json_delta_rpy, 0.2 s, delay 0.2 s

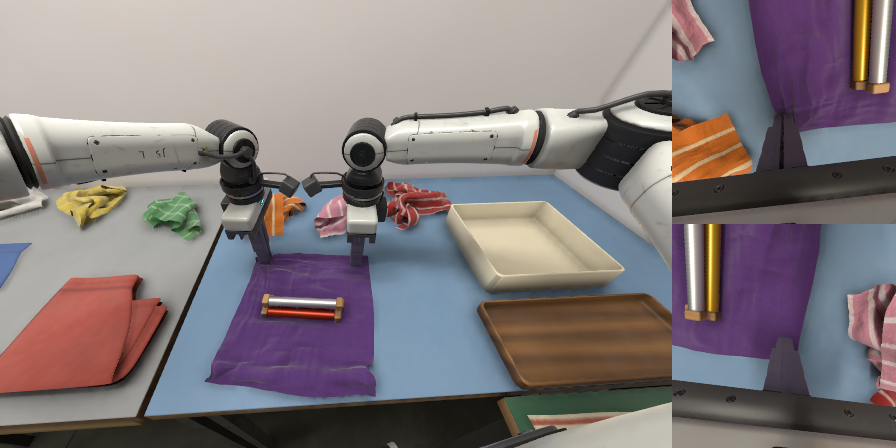R 467 -152 18, 0 0 -100, 96 -30 0, 0. L 532 39 13, 0 0 -100, -95 30 0, 2. Base. Head -15 42. Camera 150 -22 427, 72 -19 -67, -26 -97 0

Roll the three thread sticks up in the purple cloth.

{"right": {"position": {"x": -1.7, "y": 0.7, "z": 0.3}, "grip": 0.21}, "left": {"grip": 0.03}}
